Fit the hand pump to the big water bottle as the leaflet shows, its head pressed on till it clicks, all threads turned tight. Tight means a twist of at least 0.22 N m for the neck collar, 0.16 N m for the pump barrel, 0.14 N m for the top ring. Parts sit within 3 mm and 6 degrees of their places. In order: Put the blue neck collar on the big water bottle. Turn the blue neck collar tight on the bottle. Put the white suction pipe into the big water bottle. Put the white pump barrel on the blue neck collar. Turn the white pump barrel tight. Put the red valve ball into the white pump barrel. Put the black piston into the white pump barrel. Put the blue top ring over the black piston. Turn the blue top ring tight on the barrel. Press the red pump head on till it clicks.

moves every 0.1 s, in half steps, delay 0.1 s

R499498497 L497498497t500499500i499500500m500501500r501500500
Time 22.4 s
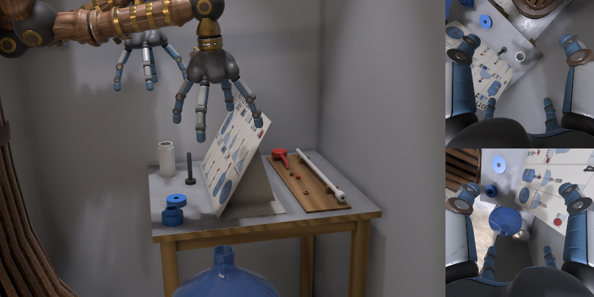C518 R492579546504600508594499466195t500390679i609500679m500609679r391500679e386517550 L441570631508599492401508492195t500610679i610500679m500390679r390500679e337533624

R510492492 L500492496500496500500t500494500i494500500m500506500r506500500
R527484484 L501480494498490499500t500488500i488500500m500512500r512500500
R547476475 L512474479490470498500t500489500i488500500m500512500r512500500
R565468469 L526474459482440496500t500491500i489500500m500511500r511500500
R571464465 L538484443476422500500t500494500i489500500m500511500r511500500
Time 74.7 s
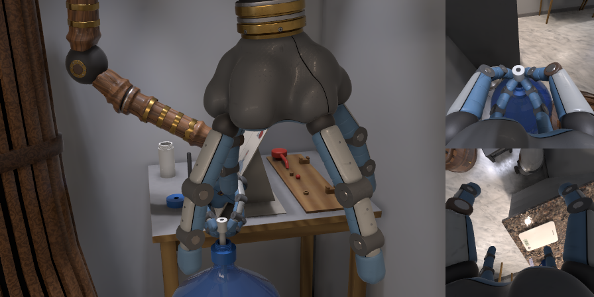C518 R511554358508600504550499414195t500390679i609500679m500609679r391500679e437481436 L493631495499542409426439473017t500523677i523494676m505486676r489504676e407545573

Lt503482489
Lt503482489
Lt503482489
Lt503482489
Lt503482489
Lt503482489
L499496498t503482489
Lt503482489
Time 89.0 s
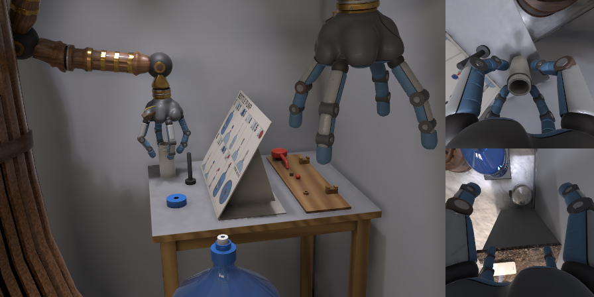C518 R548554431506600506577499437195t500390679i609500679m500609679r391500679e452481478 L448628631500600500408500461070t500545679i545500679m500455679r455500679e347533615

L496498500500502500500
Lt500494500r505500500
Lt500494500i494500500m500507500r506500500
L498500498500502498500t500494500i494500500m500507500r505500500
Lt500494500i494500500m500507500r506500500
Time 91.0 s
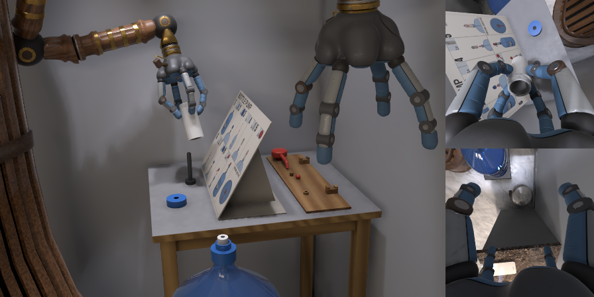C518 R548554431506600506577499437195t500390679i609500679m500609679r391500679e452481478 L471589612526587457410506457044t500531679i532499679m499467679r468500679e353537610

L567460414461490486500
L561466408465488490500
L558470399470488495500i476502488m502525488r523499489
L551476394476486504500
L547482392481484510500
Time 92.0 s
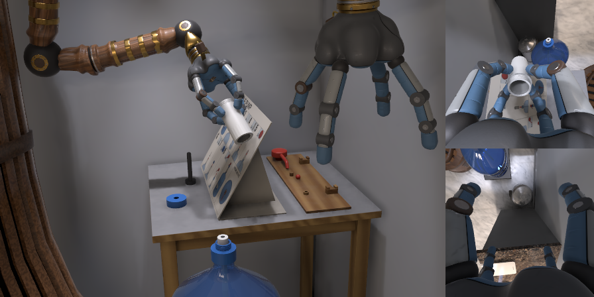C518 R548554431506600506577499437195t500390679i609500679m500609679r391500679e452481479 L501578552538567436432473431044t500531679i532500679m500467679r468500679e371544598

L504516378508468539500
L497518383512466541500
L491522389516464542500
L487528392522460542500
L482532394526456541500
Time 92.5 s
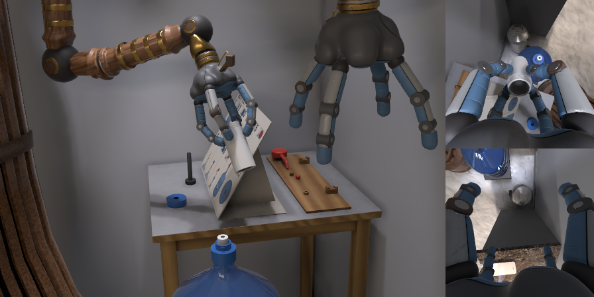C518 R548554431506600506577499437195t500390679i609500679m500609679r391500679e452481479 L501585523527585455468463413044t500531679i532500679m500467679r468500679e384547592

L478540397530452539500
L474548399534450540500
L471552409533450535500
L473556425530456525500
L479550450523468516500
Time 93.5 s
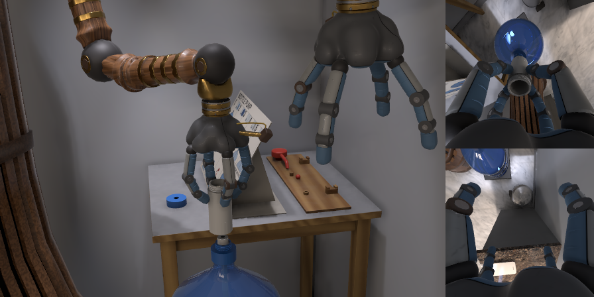C518 R548554432507600506577499437195t500390679i609500679m500609679r391500679e452482479 L492607493500600500534500406044t500531679i532500679m500467679r468500679e418543566

hold
hold
hold
hold
hold
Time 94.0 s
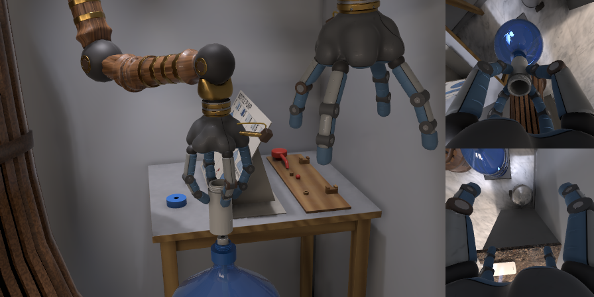C518 R548554431506600506577499437195t500390679i609500679m500609679r391500679e452481479 L493607492500600499534499406044t500531679i532500679m500467679r468500679e418543566

L500510502500488500500
L502522504502474500500
L502528504502464500500
L502528502500462498500
L500522502500474498500
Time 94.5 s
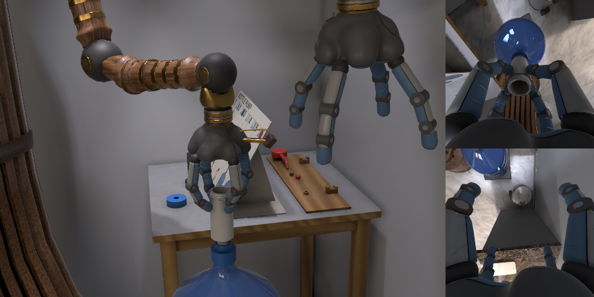C518 R548554431506600506577499437195t500390679i609500679m500609679r391500679e452481479 L493612493500600500553500415044t500531679i532500679m500467679r468500679e418542566

L498516502
L498512502
L498508502
L498506502
L498502502500506500500m502525488r523498488
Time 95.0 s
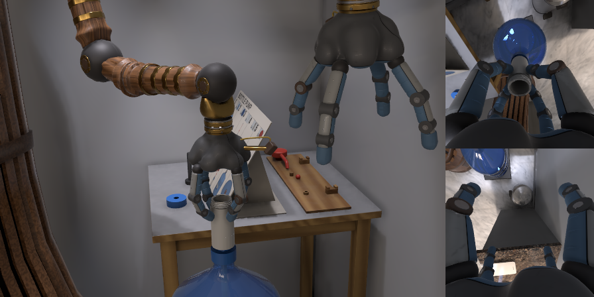C518 R548554431506600506577499437195t500390679i609500679m500609679r391500679e452481479 L494616493500600500559500419044t500532679i532500679m500468679r468500679e418543566

L498502502500538500500
L498504502500576500500
L498502502500592500500
L498502502502594500500
L498502502502594500500
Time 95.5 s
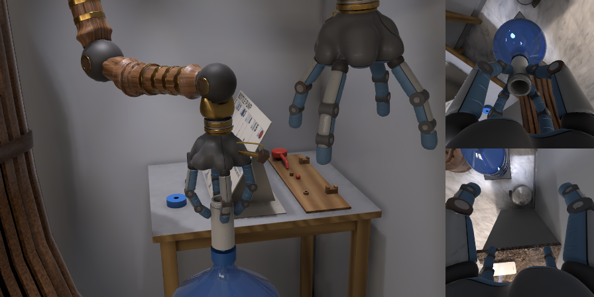C518 R548554431506600506577499437195t500390679i609500679m500609679r391500679e452481479 L493617493500600500507500400044t500532679i532500679m500468679r468500678e418543566

L498502502500594500500
L498502504500596500500
L498502504500596500500
L498502502500594500500
L498502502502594500500
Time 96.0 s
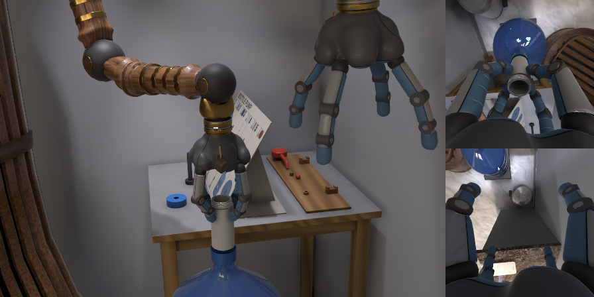C518 R548554431506600506577499437195t500390679i609500679m500609679r391500679e452481479 L493617493500600500426500433044t500532679i533500679m501468679r468499678e419543568

L498502502502594500500
L498502504500594500500
L498502504500594500500
L498502502502594500500
L498502502502594500500
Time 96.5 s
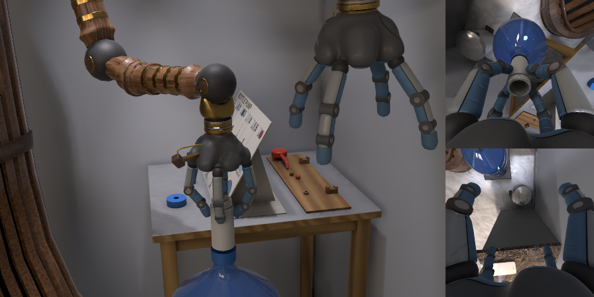C518 R548554431506600506577499437195t500390679i609500679m500609679r391500679e452481479 L493617493500600500401500517044t500531679i533500679m501468679r469499678e420543569

L498502502500594500500
L498500502500596500500
L498500502502596500500
L498500502502594500500
L498500504500592500500
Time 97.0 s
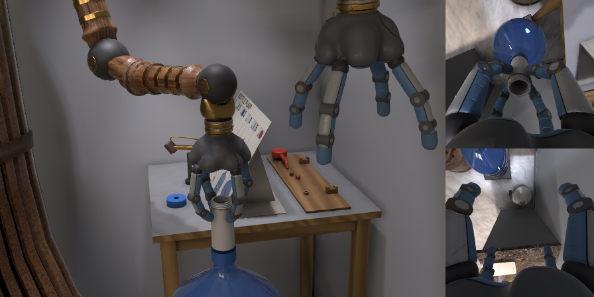C518 R548554431506600506577499437195t500390679i609500679m500609679r391500679e452481479 L494617493500600500453500588044t500531679i533500679m501467679r469499678e422542570

L498500502500592500500t501483492i475501488r522500489
L498500502500592500500
L498500502500594498500
L498500502500594498500
L498500502502592500500
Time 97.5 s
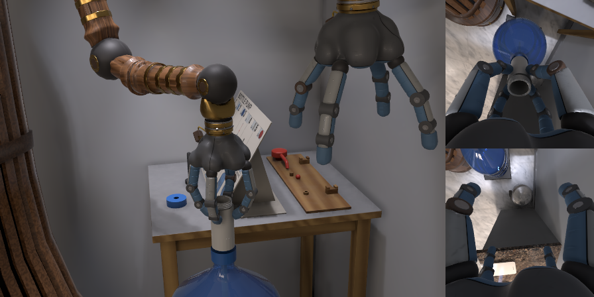C518 R548554431506600506577499437195t500390679i609500679m500609679r391500679e452482479 L494617493500600500548500588044t500531679i532500679m500467679r468499678e423542571

L498500502502594500500
L498500502500596500500
L498500504500596500500
L498500502500596500500
L498500502500596500500
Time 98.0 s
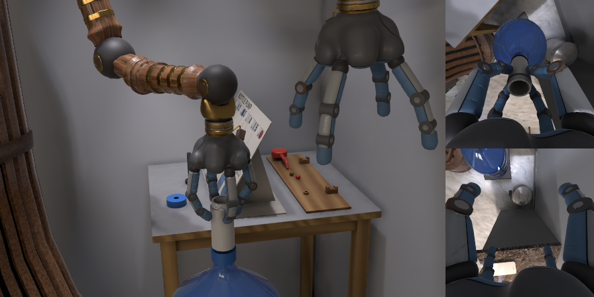C518 R548554431506600506577499437195t500390679i609500679m500609679r391500679e452482479 L494617493500600500597500523044t500531679i532500679m500467679r468499678e425542572

L498500502500598500500
L498500502500596500500
L498498504500584500500
L498498504500568500500
L498498502500538500500
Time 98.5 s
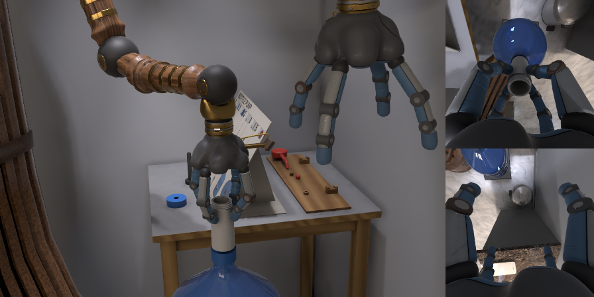C518 R548554431506600506577499437195t500390679i609500679m500609679r391500679e452482479 L494617493500600500580500440044t500531679i532500679m500467679r468500678e427541574

hold
hold
L498500504t501488494i482501492m502518492r516499492
L498500504500498500500t500496498i495500498m500505498r505500498
L498500502500496500500t500501500i501500500m500499500r499500500
L498500502500494500500t500501500i501500500r499500500
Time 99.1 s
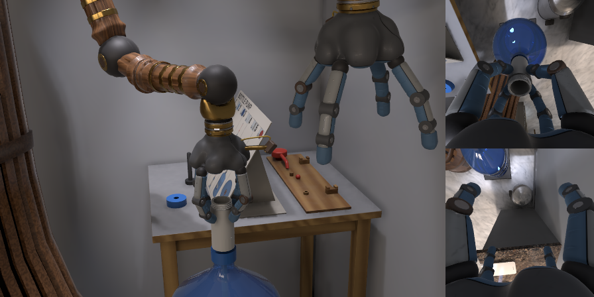C518 R548554431506600506577499437195t500390679i609500679m500609679r391500679e452481479 L494617493500600500574500433046t500532679i533500679m500467679r467500679e427541574

L498500502500486500500t500501500i502500500m500498500r499500500
L498500502500472500500t500502500i502500500m500498500r498500500
L498498502500442500500t500506500i506500500m500494500r494500500
L498498502500416498500t500507499r493500499
L498498500500406498500r494501499
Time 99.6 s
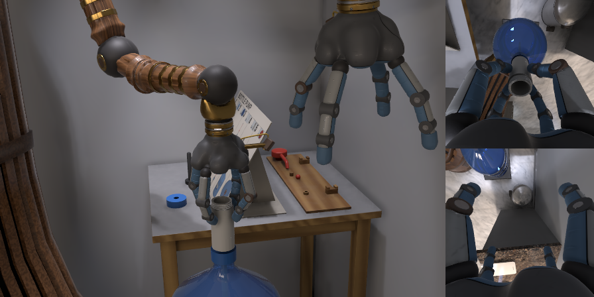C518 R548554431506600506577499437195t500390679i609500679m500609679r391500679e452481479 L494618493500600500589500454053t500536679i536500679m500464679r463499679e427541574

L496496500500402500500t500501500r498500500
L498496500500402500500
L498498500500404500500t500499500m500500499r501500500
L498500500500404500500r501500500
L498500500500404500500
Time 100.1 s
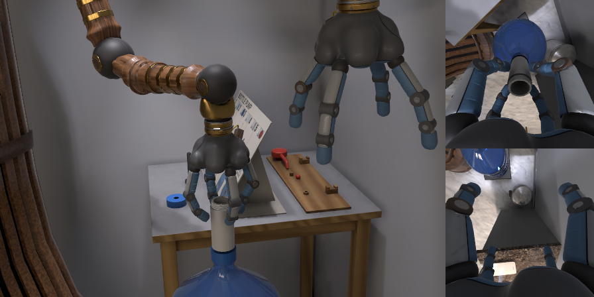C518 R548554431506600506577499437195t500390679i609500679m500609679r391500679e452481479 L494617493500600500590500544061t500540679i540500679m500460679r459500679e424542572

L498498500500404500500
L498498502500406500500
L498498502500408500500
L498498500500408500500
L498498500500408500500
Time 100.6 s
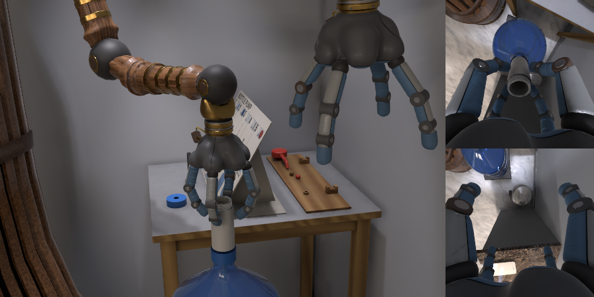C518 R548554431506600506577499437195t500390679i609500679m500609679r391500679e452481479 L494617494500600500510500600060t500540679i540500679m500460679r459500679e422542570

L498498500500408500500
L498498500500408498500
L498498500500408498500
L498498500500408500500
L498498500500418500500
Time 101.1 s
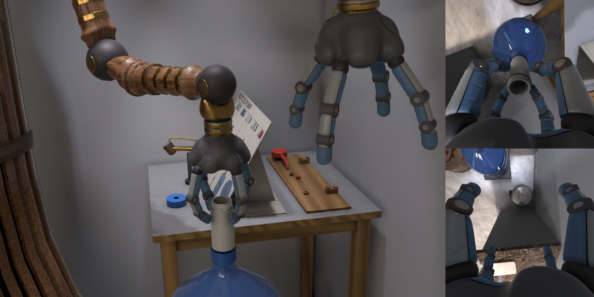C518 R548554431506600506577499437195t500390679i609500679m500609679r391500679e452481479 L494617493500600500428500570060t500540679i540500679m500460679r459500679e421542569

L498500500500430500500
L498500502500456500500
hold
L498498500498498500500
L498498500
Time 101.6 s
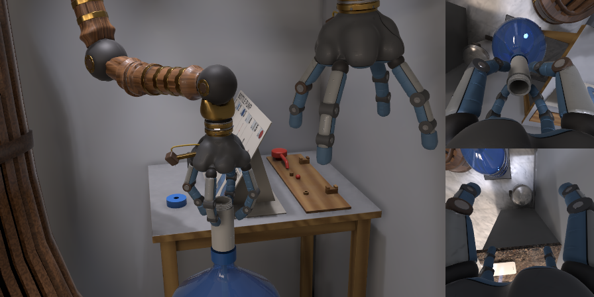C518 R548554431506600506577499437195t500390679i609500679m500609679r391500679e452481479 L494617493500600501405500533060t500540679i540500679m500460679r459500679e420542568

Lt500499500i497500499m500501500r501500500
Lt500495500i494500499m500504500r504500500
L498498500500502500500i494500500
L498498500500504500500t500495500m500504500r504500500
Lt500495500i496500500m500504500r505500500
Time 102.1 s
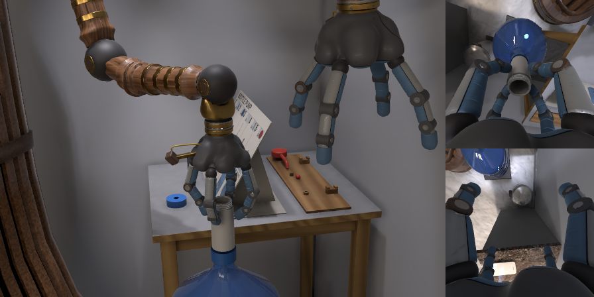C518 R548554431506600506577499437195t500390679i609500679m500609679r391500679e452481479 L494617493500600500406500533054t500536679i536500679m500463679r462500679e420542568

L498498502500508498500t500495500i498500500m500504500
L498498502500516498500t500498500i499500500m500504500r505500500
L498500502502544500500t500501500m501500500r505500500
L498500502502576500500r502500500
L498500500500590500500t500492497i489501496m500510496r508500496
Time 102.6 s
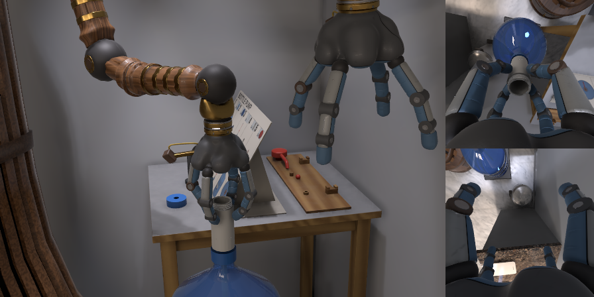C518 R548554431506600506577499437195t500390679i609500679m500609679r391500679e452481479 L493617493500600500413500550048t500533679i535499679m500466679r467500679e420542568

L498500500500592500500t500485494i480501491m500519492r517500492
L498500502500594500500t500482492i474501487m500525488r523500488
L498498500500594500500
L498498500500594500500i476501488e520494504
L498498502502594500500
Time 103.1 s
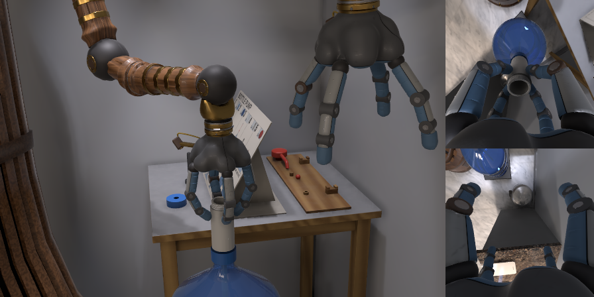C518 R548554431506600506577499437195t500390679i609500679m500609679r391500679e452481479 L494618493500600500485500599044t500531679i533499679m500467678r469500678e421542570

L498498502502592500500m501523489
L496498502500592500500
L496498502500594500500
L496498502500594500500
L496498502502594500500
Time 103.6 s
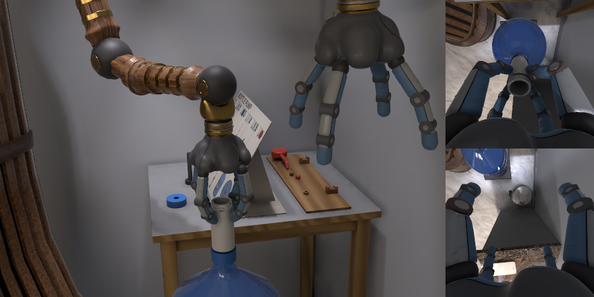C518 R548554431506600506577499437195t500390679i609500679m500609679r391500679e452481479 L494618493501600500569500573044t500531679i533499679m499467678r469500678e423542571

L496498502502594500500
L496498504500592500500
L498498504500592500500
L498498504502594500500
L498498504502590500500
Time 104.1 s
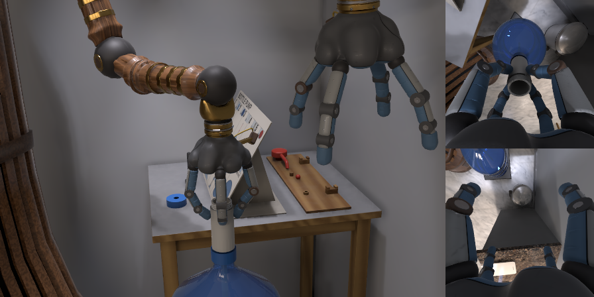C518 R548554431506600506577499437195t500390679i609500679m500609679r391500679e452481479 L494618493501600500598499481044t500531679i533499679m499467678r469500678e426541573

L498498504502580500500
L498498504500562500500
L498498504500532500500
hold
Lm502523489r522498489
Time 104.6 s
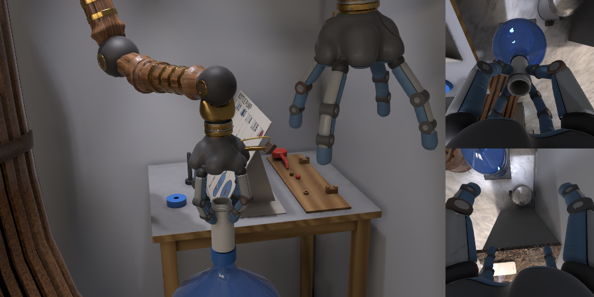C518 R548554431506600506577499437195t500390679i609500679m500609679r391500679e452481479 L494618493500600500574500432044t500531679i533499679m499467678r469500678e427541574

hold
Lt500489495i484500493m501515493r515499493
Lt500497499i496500499m500504499r504500499
Lt500501500i501500500m500499500r499500500
L498498504502496500500t500501500i501500500m500499500r499500500
L498500504500492500500t500501499i502500499m500498499r499500499
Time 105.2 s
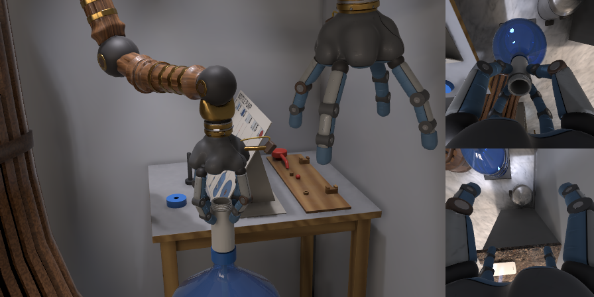C518 R548554431506600506577499437195t500390679i609500679m500609679r391500679e452481479 L493618493500600500574500433048t500534679i534500679m499466679r466501679e427541574

L498500502500484500500t500502499i502500499m500498499r498500499
L498498502500466500500t500506500i506500500m500494500r494500500
L498498502500436500500t500507500m500495501r493500500
L498498502500412500500t500504500
L498498500500404500500r498500500
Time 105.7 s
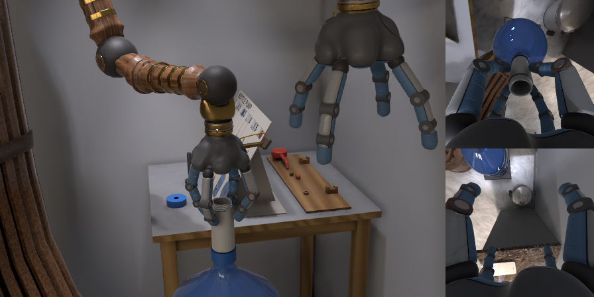C518 R548554431506600506577499437195t500390679i609500679m500609679r391500679e452481479 L493618494500600500594500465060t500540679i539500679m499461679r460500678e426541574

L498498500500404500500
L498498500502404500500
L498498500500404500500
L498500500500404498500
L496500502500404498500
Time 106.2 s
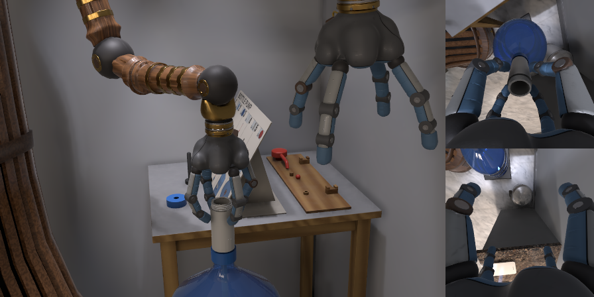C518 R548554431506600506577499437195t500390679i609500679m500609679r391500679e452481479 L494618493500600500578500563060t500541679i540500679m499461679r459500678e424542571

L498498502500402500500
L498498500500404500500
L498498500500406500500
L498498500500408500500
L498498500500408500500
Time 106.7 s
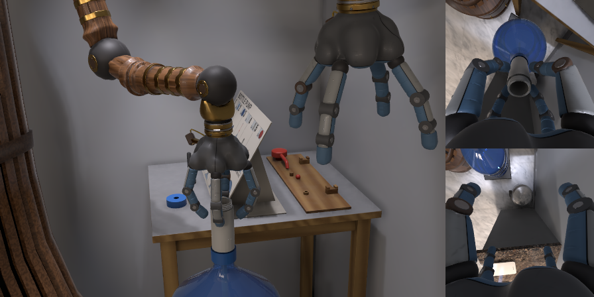C518 R548554431506600506577499437195t500390679i609500679m500609679r391500679e452481479 L493618494500600500496500600060t500541679i540500679m499461679r459500678e422542570

L498498500500408500500
L498498500500408500500
L498498502500410500500
L498500502500420498500
L498498500500436498500
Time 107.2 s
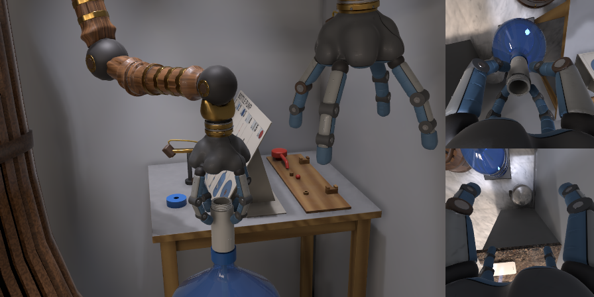C518 R548554431506600506577499437195t500390679i609500679m500609679r391500679e452481479 L493618494500600500426500568060t500541679i540500679m499461679r459500678e421542569

L498498500500462500500
hold
hold
hold
Lt500495500i495500500m501505500r504500500
L498498500500502500500
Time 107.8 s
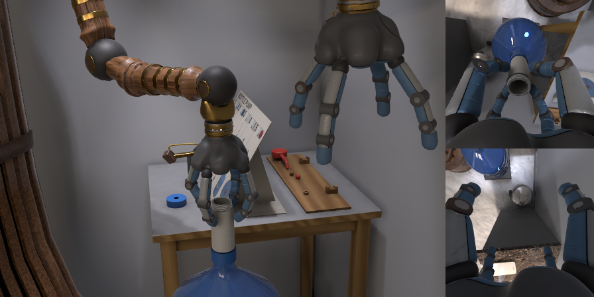C518 R548554431506600506577499437195t500390679i609500679m500609679r391500679e452481479 L494618494500600501412500548060t500541679i540500679m499461679r459500678e420542568

L498498500500504500500t500495500i495500500m500505500r504500500
L498498502500504500500t500495500i494500500m500505500r504500500
L498498502500510500500t500495500i494500500m500501500r504500500
L498500500500520500500t500495500i499500499r504500500
L498500502500550500500t500501500r504500500
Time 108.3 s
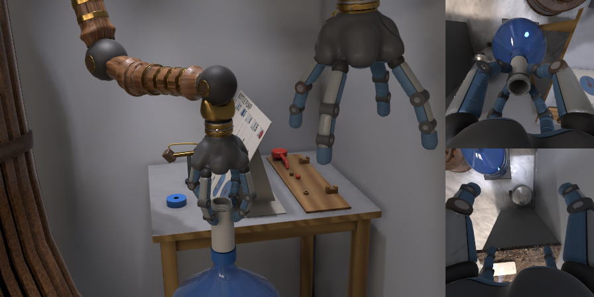C518 R548554431506600506577499437195t500390679i609500679m500609679r391500679e452481479 L494618494500600501415500553048t500533679i535499680m500465680r465500679e420542568

L498500502500580500500t500501500r504500500
L498498500500590500500r505499500
L498498500500592500500t500496499i496501499m500505498r503499499
L498498500500594500500t500490496i487501495m500514494r512499494
L498498500500594500500t500485493i478501490m500523489r520499489
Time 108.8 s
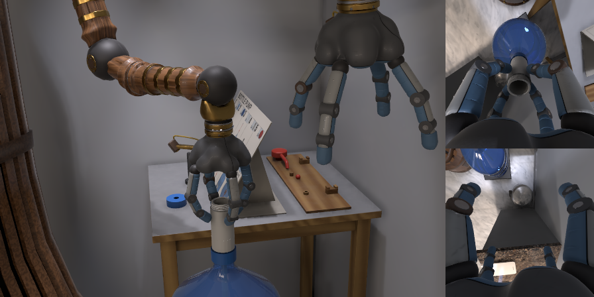C518 R548554431506600506577499437195t500390679i609500679m500609679r391500679e452481479 L494618494500600500470500595049t500533679i535499679m500464679r468501679e421542569

L498498502500594500500t500484492i476501489m501525488r523499488
L496498502500594500500e517498508
L496498502500592500500
L496498502500592500500i478500490
L496496502500594500500
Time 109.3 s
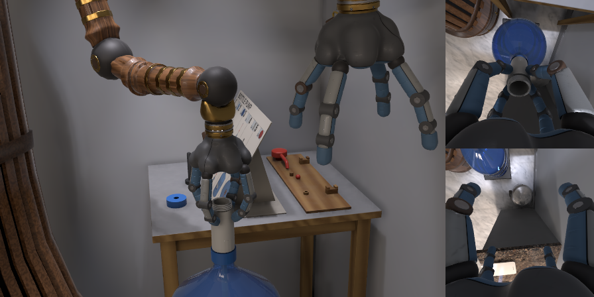C518 R548554431506600506577499437195t500390679i609500679m500609679r391500679e452482479 L494618493500600500556500583044t500531678i533499678m499466678r469501678e423542571

L496496502500594500500
L496498502502592500500
L496498504502592500500
L496496504500594500500
L496496504500596500500
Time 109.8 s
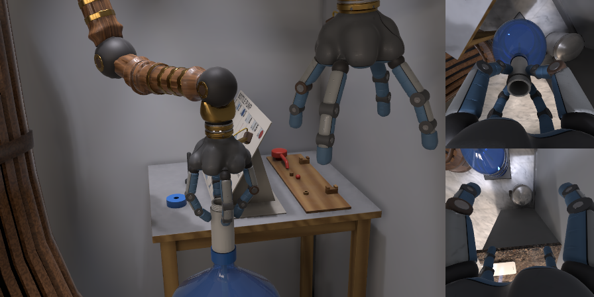C518 R548554431506600506577499437195t500390679i609500679m500609679r391500679e452482479 L494618493501600500600499497044t500531678i533499678m499467678r469501678e426542573

L495498506500592500500
L495498506500578502500
L496496504502556500500
L496496504502528500500i479502490m505522490r522495489
hold
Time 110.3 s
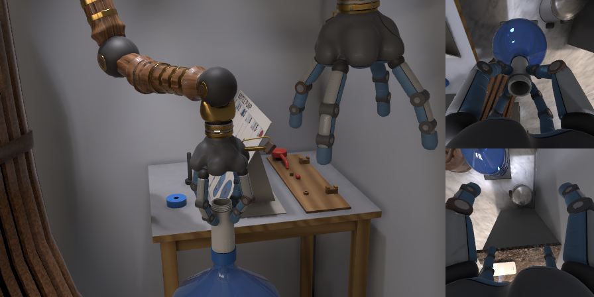C518 R548554431506600506577499437195t500390679i609500679m500609679r391500679e452482479 L494619493501600500576500435044t500531678i532498678m497467678r468503678e427541574

hold
Lt500486494i482502492m504519491r519496491
Lt500494498i492501497m502508497r508498497
L496498504500498500500t500501500i501500500m500499500r499500500
L496498504500496500500i501500500
L496498504502488500500t500501500i502500500m500498500r499500500
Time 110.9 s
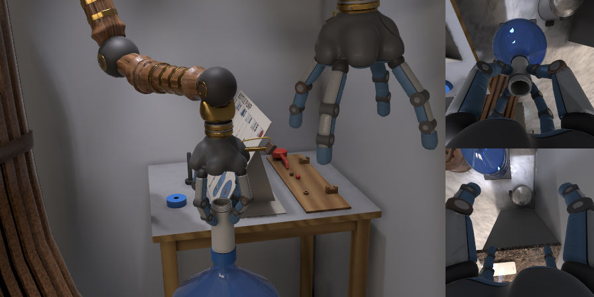C518 R548554431506600506577499437195t500390679i609500679m500609679r391500679e452482479 L494618493500600500575499434047t500533679i533499679m496466679r466504679e427541575

L498498502502474500500t500501500i502500500m500498500r499499500
L498500502500444500500t500503499i504500500m500495500r496499500
L498500502500422500500t500506499i505500500m502495500r494498499
L498498500500426500500i505501500m503496500r494497499
L498498500500440500500t500503500r497497500
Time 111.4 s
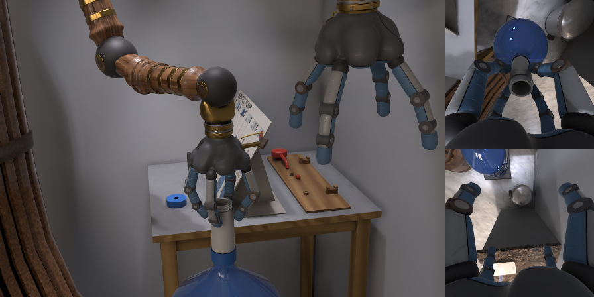C518 R548554431506600506577499437195t500390679i609500679m500609679r391500679e452481479 L494618494500600500598500481059t500540678i538499679m498461679r460502678e426542573

L498498500500466500500m502499500r500499500
L498498500
Lr501500500
hold
Lt500498500i498500500m500503500r502500500
Lt500496500i496500500m500505500r504500500
L498498500500502500500t500496500
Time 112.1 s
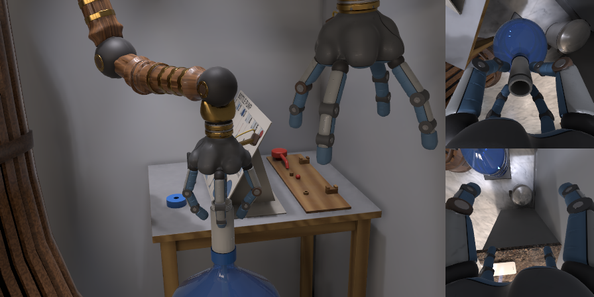C518 R548554431506600506577499437195t500390679i609500679m500609679r391500679e452481479 L494618494500600500600500496059t500540679i539500679m500461679r460500679e425542573

L498498500500504500500t500496500i496500500m500505500r504500500
L498498502500504498500t500496500i496500500m500505500r504500500
L498498502500510498500t500496500i496500500m500505500r504500500
L498500500500520500500t500496500i495500500m501500500r500499500
L498500500500550500500t500501500i495500500m501500499r499499500
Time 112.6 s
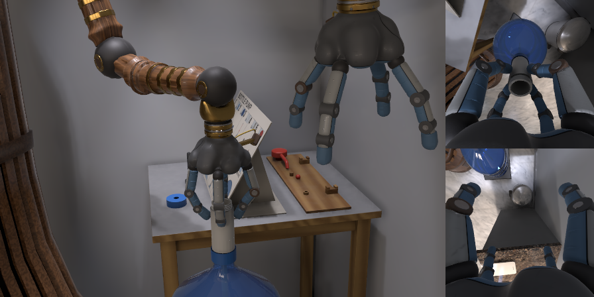C518 R548554431506600506577499437195t500390679i609500679m500609679r391500679e452482479 L494618494500600500600500491048t500534679i534500679m499466679r465501679e425542573

L498500502500580500500t500499500i500501500m501503499r502499500
L498498502500580500500t500493497i492501496m500513495r512499496
L498498500500562500500t500486494i484501492m500520491r521500491
L498498500500534500500t500483492i478500489m501525488r525500488
L496496500500512500500i480503490m504524488r524497488
